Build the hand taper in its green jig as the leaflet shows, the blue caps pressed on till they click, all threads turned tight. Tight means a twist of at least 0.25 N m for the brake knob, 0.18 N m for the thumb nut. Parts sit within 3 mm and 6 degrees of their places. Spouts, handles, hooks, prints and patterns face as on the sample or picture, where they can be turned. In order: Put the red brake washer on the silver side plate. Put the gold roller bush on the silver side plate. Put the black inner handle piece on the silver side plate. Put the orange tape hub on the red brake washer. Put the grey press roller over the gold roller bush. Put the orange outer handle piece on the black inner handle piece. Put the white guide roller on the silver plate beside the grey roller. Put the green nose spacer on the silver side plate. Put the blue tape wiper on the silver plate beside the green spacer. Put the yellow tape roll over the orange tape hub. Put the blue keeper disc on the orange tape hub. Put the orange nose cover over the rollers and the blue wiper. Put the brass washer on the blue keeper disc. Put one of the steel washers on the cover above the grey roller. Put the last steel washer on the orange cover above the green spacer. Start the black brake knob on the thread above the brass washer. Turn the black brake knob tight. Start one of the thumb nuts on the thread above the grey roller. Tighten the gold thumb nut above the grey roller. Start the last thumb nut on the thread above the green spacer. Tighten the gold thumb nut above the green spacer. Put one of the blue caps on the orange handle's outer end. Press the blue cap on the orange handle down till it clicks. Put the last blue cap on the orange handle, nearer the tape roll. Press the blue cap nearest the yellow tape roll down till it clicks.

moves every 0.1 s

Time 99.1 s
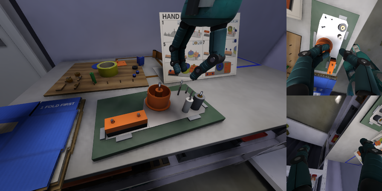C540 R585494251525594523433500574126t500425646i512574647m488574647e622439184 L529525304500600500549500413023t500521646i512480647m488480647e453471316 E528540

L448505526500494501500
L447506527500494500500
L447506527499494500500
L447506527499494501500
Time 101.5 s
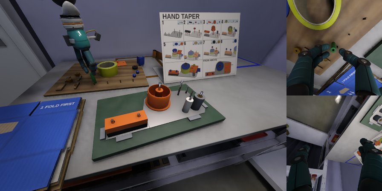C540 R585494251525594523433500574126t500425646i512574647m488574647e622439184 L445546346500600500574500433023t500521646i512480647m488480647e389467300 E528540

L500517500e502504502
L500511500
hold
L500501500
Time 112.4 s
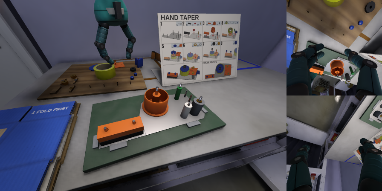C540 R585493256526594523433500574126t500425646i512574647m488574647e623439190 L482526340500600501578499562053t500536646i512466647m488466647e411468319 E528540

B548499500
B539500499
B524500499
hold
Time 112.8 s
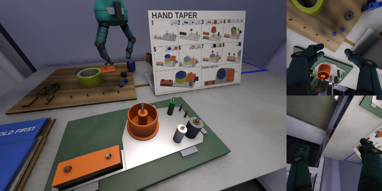C540 R582496252525594522433500574126t500425646i512574647m488574647e618441184 L478529336500600500578500562053t500536646i512466647m488466647e406470313 E528540

hold
hold
hold
hold
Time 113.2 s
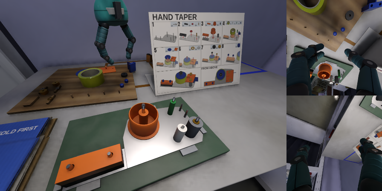C540 R582494250526594523434500575126t500425646i512574647m488574647e619439183 L479527334500600500579500562053t500536646i512466647m488466647e408468313 E528540

hold
hold
hold
hold
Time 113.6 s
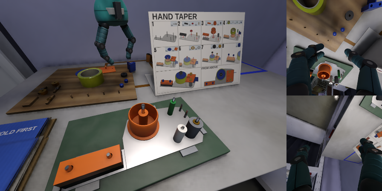C540 R581496251525594523433500574126t500425646i512574647m488574647e619441185 L478529335500600500578500562053t500536646i512466647m488466647e406470313 E528540

hold
L501500506
L502500512500499500500
L503503522501497500500
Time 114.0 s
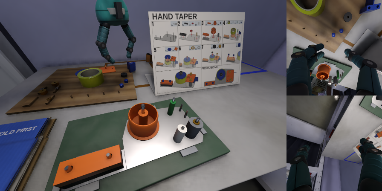C540 R581496251525594523433500574126t500425646i512574647m488574647e619441185 L478529337500600500578500562053t500536646i512466647m488466647e408471313 E528540

L504507533501496500500
L506511545500495499500
L508513553500494499500
L508514556501493500500
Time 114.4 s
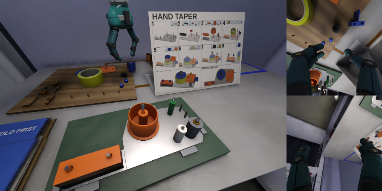C540 R581496251525594523433500574126t500425646i512574647m488574647e619441185 L480533356501600500573500568053t500536646i512466647m488466647e417474316 E528540

L507514555501494500500
L506515547501495500500
L505515537501496500500
L503514523501497500500
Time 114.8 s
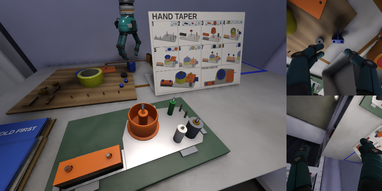C540 R581496251526594523433500574126t500425646i512574647m488574647e619441185 L483540375500600499568500574053t500536646i512466647m488466647e435476318 E528540

L502511512
L501506504
L500502501
hold
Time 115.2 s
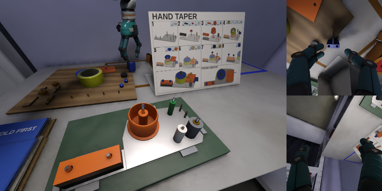C540 R581496251525594523433500574126t500425646i512574647m488574647e619441185 L483543378500600500567500575053t500536646i512466647m488466647e440478318 E528540

hold
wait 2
L500501500
L501502500
hold
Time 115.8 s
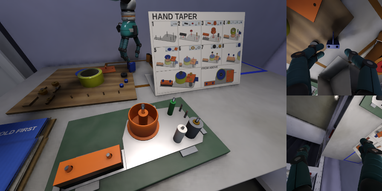C540 R581496251525594523433500574126t500425646i512574647m488574647e619441185 L483543378500600500567500575053t500536646i512466647m488466647e440478318 E528540

hold
hold
L498504499500499500500
L497509499500498500500
L497515500500498500500
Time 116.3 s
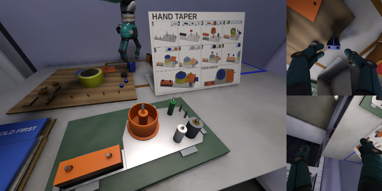C540 R581496251525594523433500574126t500425646i512574647m488574647e619441185 L483545378500600500565500576053t500536646i512466647m488466647e439479318 E528540

L499517500
L500515500
L500510500
L500505500
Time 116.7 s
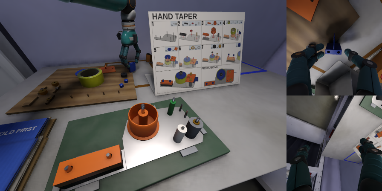C540 R581496251525594523433500574126t500425646i512574647m488574647e619441185 L482551378500600500565500576053t500536646i512466647m488466647e440482317 E528540

hold
hold
Lt500496500i500504500m500504500
Lt500495500i500505500m500505500
Lt500495500i500505500m500505500
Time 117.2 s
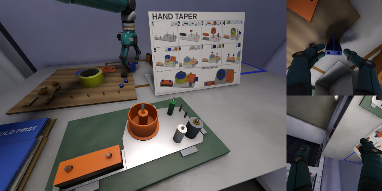C540 R581496251525594523433500574126t500425646i512574647m488574647e619441185 L482552378500600500565500576046t500532646i512469647m488469647e440482317 E528540

Lt500495500i500505500m500505500
Lt500495500i500505500m500506500
Lt500495500i500505500m500506500
Lt500498500i500505500m500502500
Li500501499m500502499
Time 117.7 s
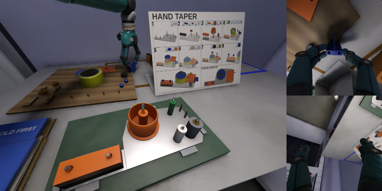C540 R581496251525594523433500574126t500425646i512574647m488574647e619441185 L482552378500600500565500576037t500528646i512474647m488474647e440482317 E528540

Lt500493498i500504499m500505498
Lt500488497i500507498m500509498
L500499500t500489497m500508498
L500495500
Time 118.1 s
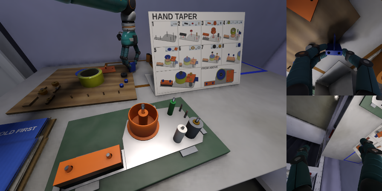C540 R581496251525594523433500574126t500425646i512574647m488574647e619441185 L482552378500600500565500576035t500527646i512475647m488474647e440482317 E528540

L500490500m500508498
L500481500
L500474497500502500500
L499474483500509500500
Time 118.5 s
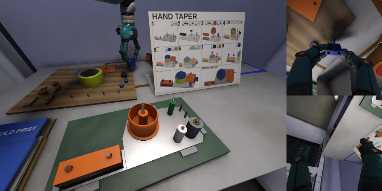C540 R581496251525594523433500574126t500425646i512574647m488574647e619441185 L483544378500600501566499575035t500526646i512475647m488474647e438478318 E528540

L497479467500518501500
L495484454500526501500t500490497i500508498m500509498
L495488445499531500500t500489497i500509498m500510498
L496491441499534500500t500487496i500510497m500511497
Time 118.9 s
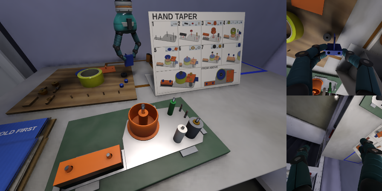C540 R581496251525594523433500574126t500425646i512574647m488574647e619441185 L481537360500600501588500548034t500526645i512475646m488474647e420475317 E528540

L498491440499535500500
L504490440499537500500
L512490443499539500500
L524490448499539501500
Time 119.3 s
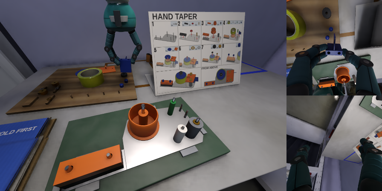C540 R581496251525594523433500574126t500425646i512574647m488574647e619441185 L483532335500600501600500495034t500526645i512475646m488475646e411472314 E528540

L534490453499538501500
L542490459499537500500
L547490464499536500500
L549490467499535500500
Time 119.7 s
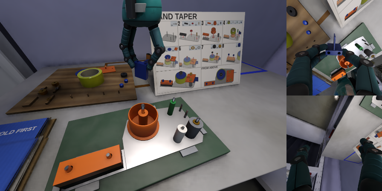C540 R581496251525594523433500574126t500425646i512574647m488574647e619441185 L501528317500600501582501443034t500526645i512475646m488475646e426473318 E528540

L549490468499534500500
L548491468500533500500
L546494469500532500500
L537504476500526499500
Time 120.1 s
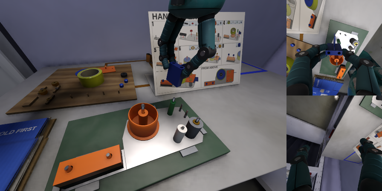C540 R581496251526594523433500574126t500425646i512574647m488574647e619441185 L522524303499600500544501410034t500526645i512475646m488475646e449472318 E528540

L527515483500518499500
L514525491500510499500
L505529497
L500525500
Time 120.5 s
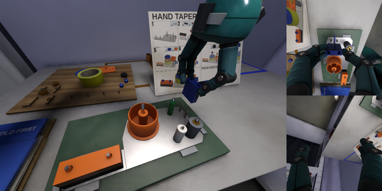C540 R581496251525594523433500574126t500425646i512574647m488574647e619441185 L529533298500600501527501404034t500526645i512475646m488475646e456477315 E528540

L499517500
L500508500
L500503500
hold
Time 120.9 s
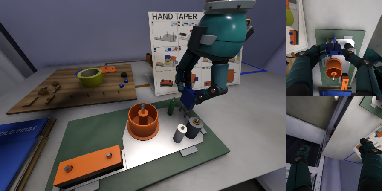C540 R581496251525594523433500574126t500425646i512574647m488574647e619441185 L529538298500600500528500404034t500526645i512475646m488475646e456480315 E528540

hold
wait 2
L500499500
L500498500
hold
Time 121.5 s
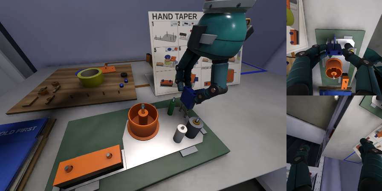C540 R581496251525594523433500574126t500425646i512574647m488574647e619441185 L529538298500600501528500404034t500526645i512475646m488475646e456479315 E528540

hold
hold
L500502500499499501500
L500504500498498502500
L501506500497497502500
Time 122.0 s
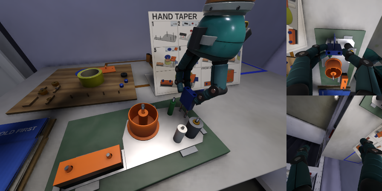C540 R581496251525594523433500574126t500425646i512574647m488574647e619441185 L529539298499600499530499404034t500526645i512475646m488475646e457480315 E528540

L501506501497497501500
L500505501
L500504500
L500506500
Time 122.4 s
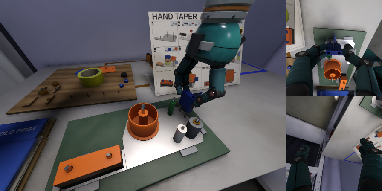C540 R581496251525594523433500574126t500425646i512574647m488574647e619441185 L529541298498600496532497405034t500526645i512475646m488475646e457481315 E528540

L500508500
L500513500
L500517500
L500514500
